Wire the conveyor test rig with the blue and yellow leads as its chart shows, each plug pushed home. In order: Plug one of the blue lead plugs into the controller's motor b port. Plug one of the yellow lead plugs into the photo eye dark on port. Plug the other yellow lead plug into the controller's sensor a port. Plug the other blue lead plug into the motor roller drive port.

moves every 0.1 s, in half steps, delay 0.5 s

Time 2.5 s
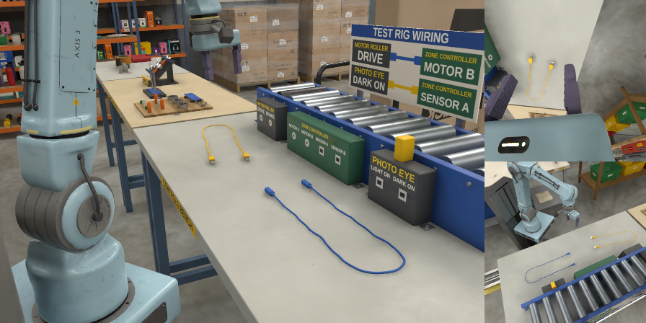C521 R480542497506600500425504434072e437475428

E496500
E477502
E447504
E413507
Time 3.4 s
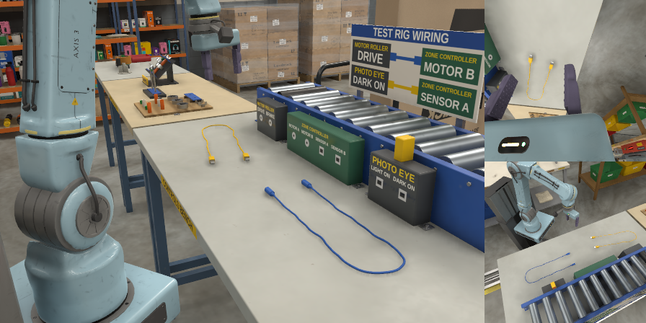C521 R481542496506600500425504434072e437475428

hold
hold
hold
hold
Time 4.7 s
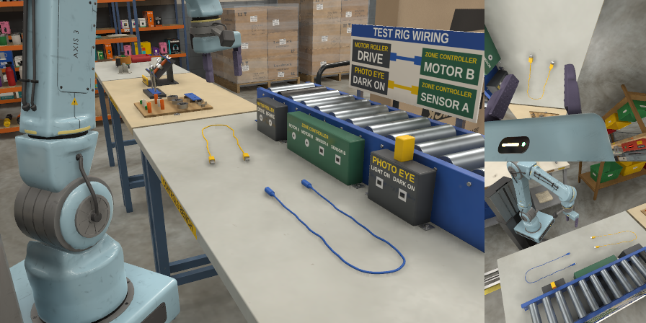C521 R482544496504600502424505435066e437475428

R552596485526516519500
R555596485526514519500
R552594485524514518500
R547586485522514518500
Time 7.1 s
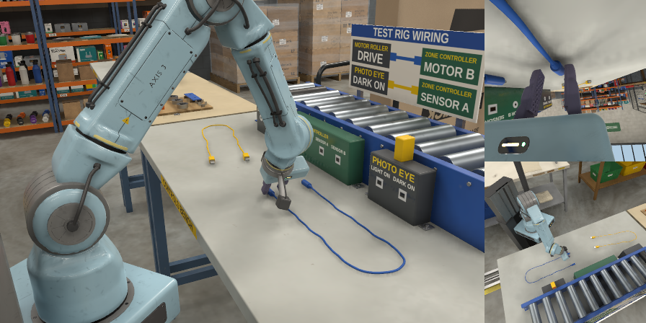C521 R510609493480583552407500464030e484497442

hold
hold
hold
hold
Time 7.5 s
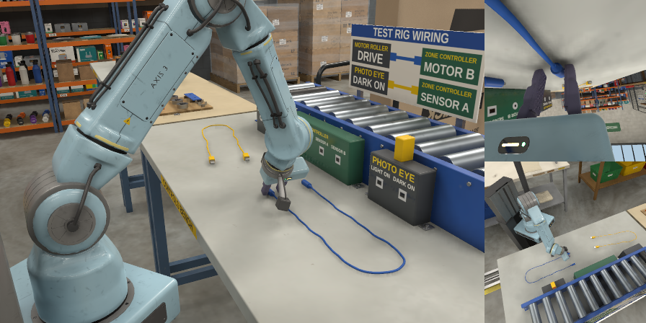C521 R510609493480583552407500464023e485498442

hold
R500486500500504500500
R501470503500510500500
R503454507500516500500
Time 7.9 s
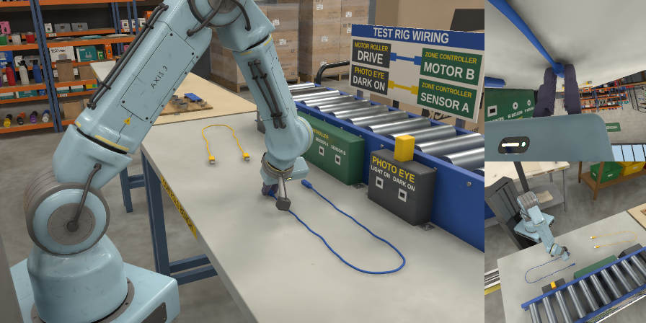C521 R510609493480583552407500464012e485498442

R506448513500522500500
R511454521500528500500
R512468529500532500500
R516480538500536500500
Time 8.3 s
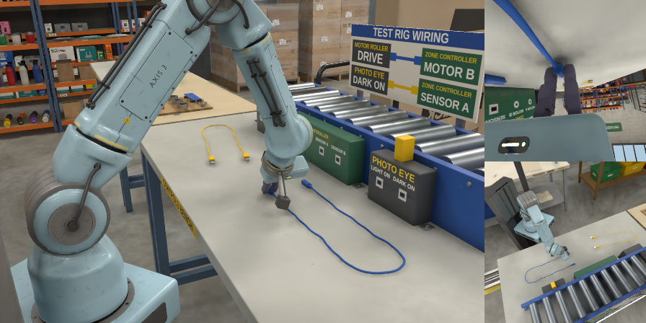C521 R510607493481583553406500466012e484497442

R517486541501536498500
R519490541499536497500
R518490542500538500500
R518490542500538500500
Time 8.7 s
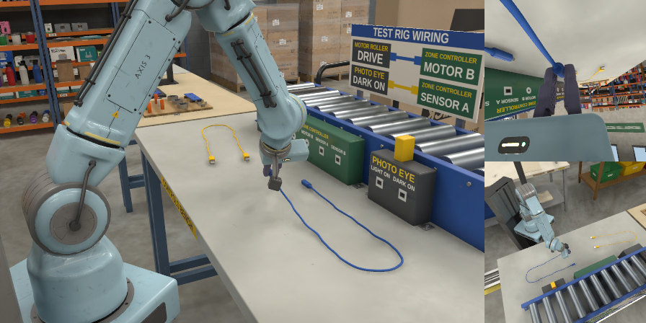C521 R511598497491583555401500484012e476491441

R518490542500538500500
R517490541500538500500
R517490541498538499500
R518490539498538499500
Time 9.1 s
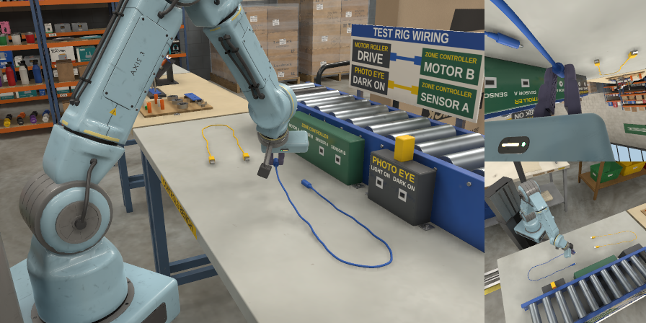C521 R515595505506583556401500511012e471490445

R518492539500538500500
R518492539500538500500
R518492539501538498500
R516490538499540497500
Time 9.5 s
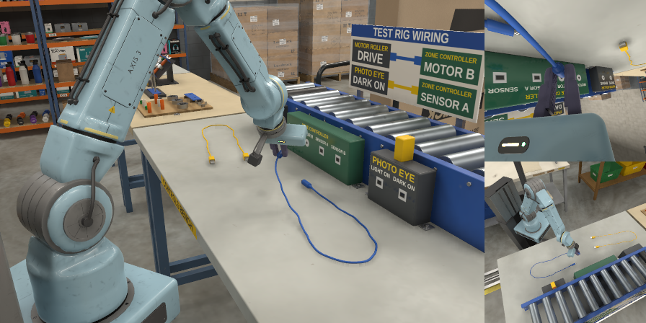C521 R520592515524583551409500542012e464491454

R518490539498540499500
R515490540500538500500
R517492537500538500500
R516490534500536500500
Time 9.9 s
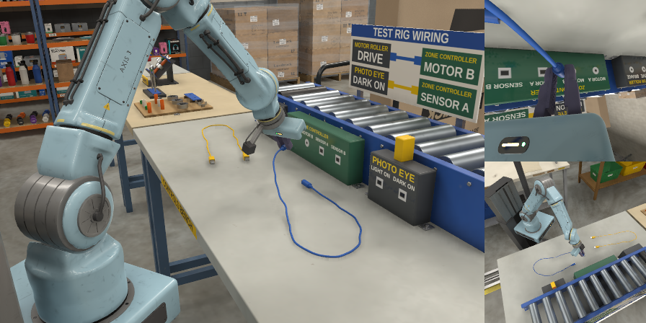C521 R523590523535583544422500563012e457494464

R513492532501532498500
R509494523501522498500
R506498513500514500500
R504498505
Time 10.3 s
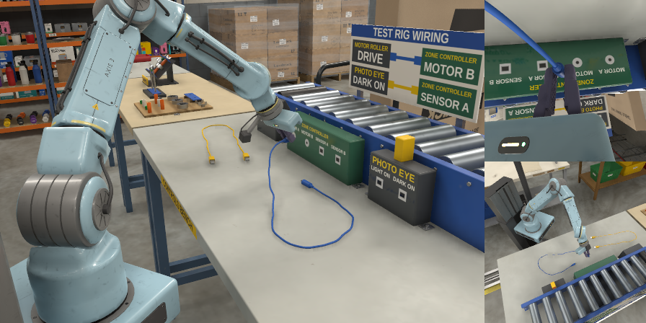C521 R527588531547583532444500583012e441504482

R501500503500502500500
hold
hold
hold
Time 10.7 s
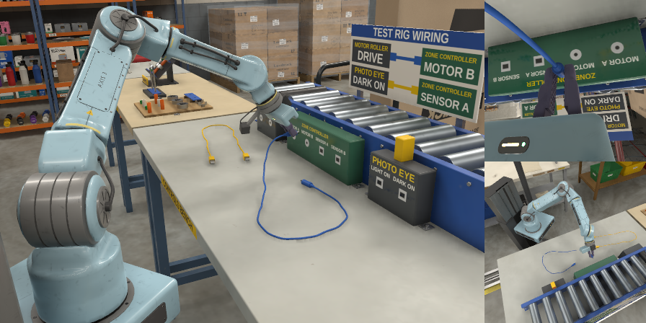C521 R529586537552582522461500592012e433517494

hold
R501500498
R502502497
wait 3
R503516511
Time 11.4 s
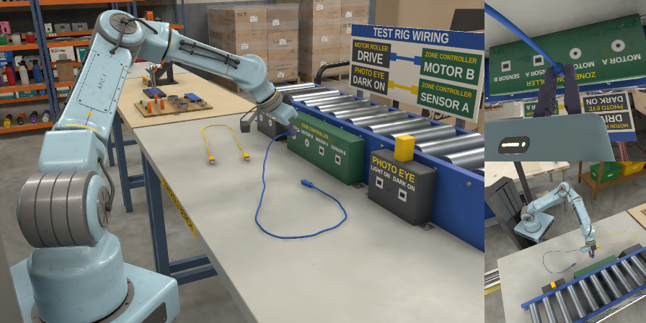C521 R530586538553582521463500593012e432519495

R508532521499502502500
R513546532
R515546533e519548526
R517532525502500501500e519538519
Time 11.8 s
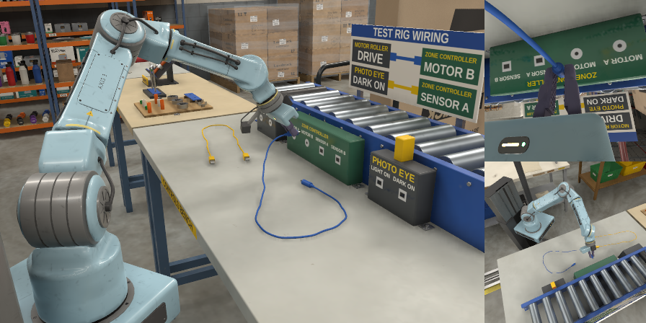C521 R530586538553582521463500593012e432519495

R516516515
hold
R503502502
R499498502
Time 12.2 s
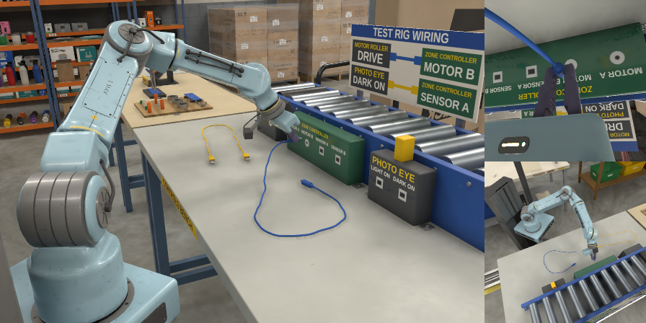C521 R532594543552583520464501593012e435525498

hold
hold
hold
hold
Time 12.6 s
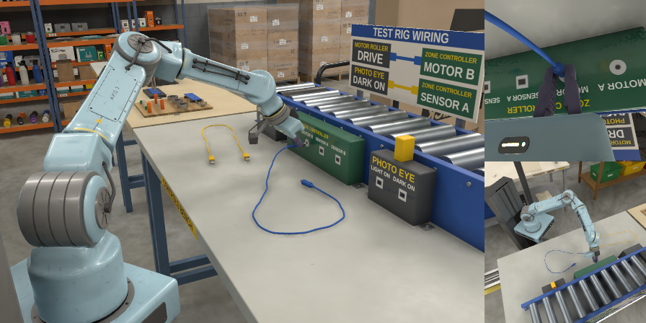C521 R535597545552583520464500593012e438531501

R499498502
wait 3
R504502500
R509502501
R511502502
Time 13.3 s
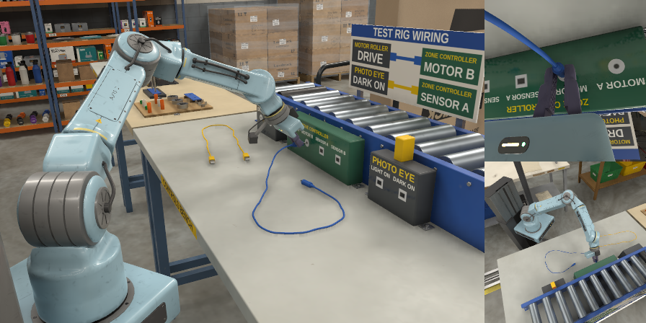C521 R535597546552583520464500593012e438531501

R510500504
R512500503
R516500505
R522502507
R527502510
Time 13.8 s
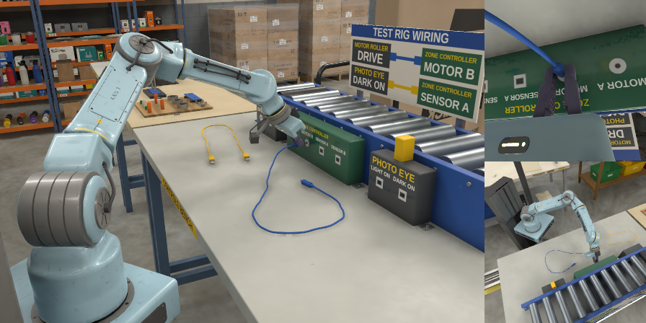C521 R536597546552583520464500593012e439531501

R524502508
hold
hold
R508500503
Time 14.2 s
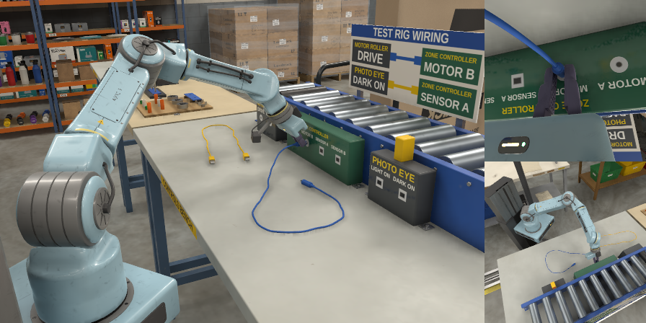C521 R538597547551583520464500593012e441533502

R499500497
R498500496
hold
hold
R498500496500502500518
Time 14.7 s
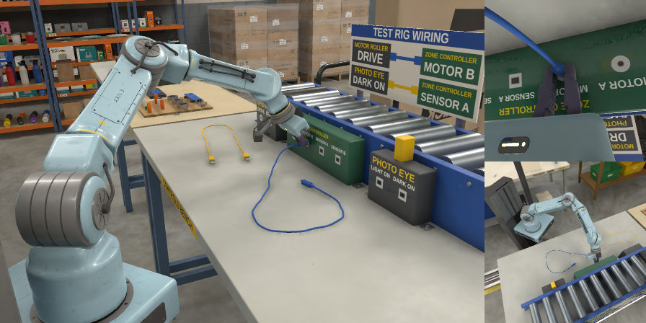C521 R538597547551584520464500593012e442533502

hold
R499500497
hold
hold
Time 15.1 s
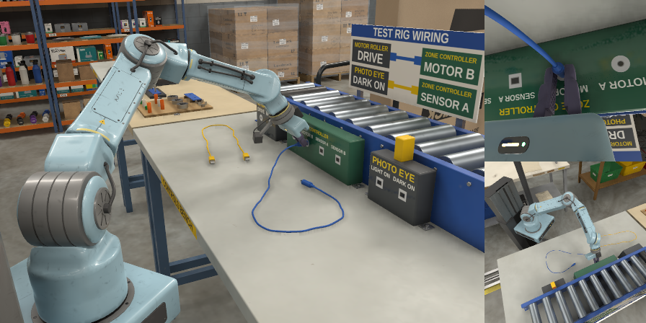C521 R538597547552583521464500593012e441532501

hold
R495490497497502501500
R487480494497504501500
R475466491500510500500
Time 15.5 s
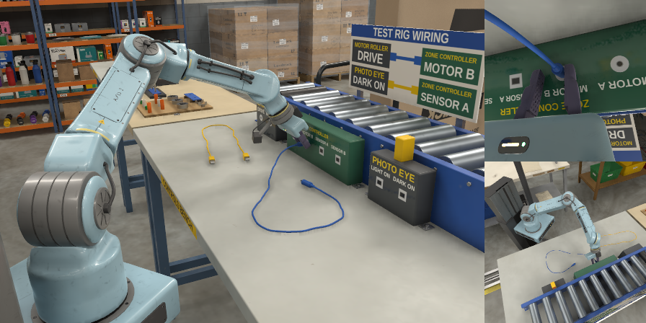C521 R538597547552583521464499593030e441532501

R465464492501516503500
R461472499499522502500
R461488502498528503500
R461502506497534505500
R461506506500538504500
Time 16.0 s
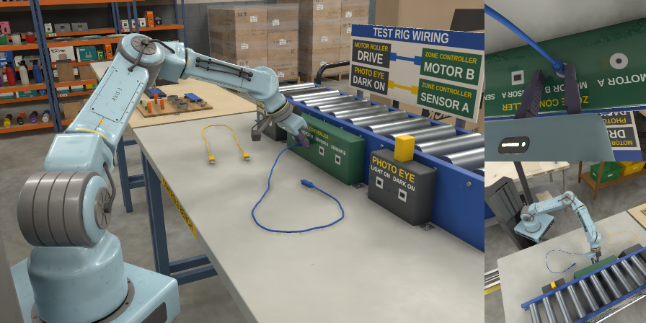C521 R537595546552583519465500594030e439531501

R460508508500538504500
R458508507500538504500
R461508506500538504500
R460508508501536506500
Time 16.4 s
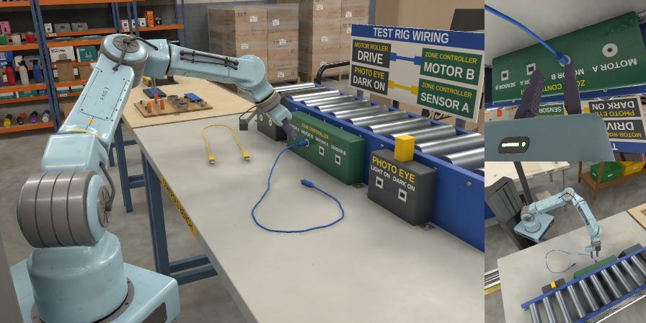C521 R527589546553585509484500599030e429535504

R460508508501536506500e495530508
R458508507501538506500e496532510
R458508507501538506500
R461508506501536506500
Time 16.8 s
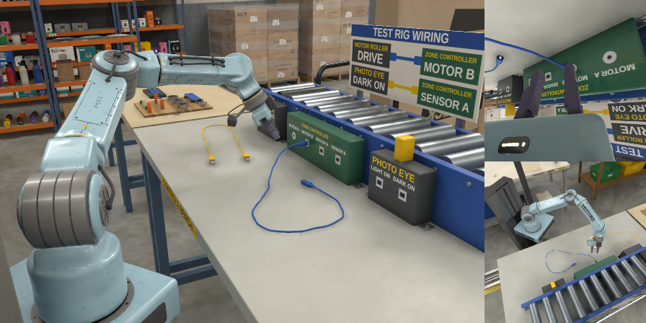C521 R518591547550586493514500599030e424543507

R460508508501536506500
R460508508502536504500
R460508508504538505500
R457508508504538505500
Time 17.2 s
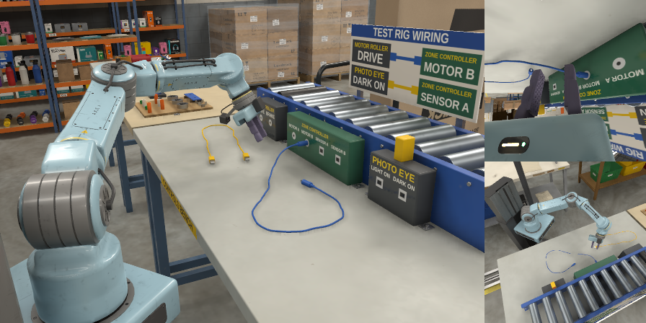C521 R510592549544588482538500593030e423548508

R457508508504536505500
R457508508503536502500
R459508509503538502500
R458508511505538503500
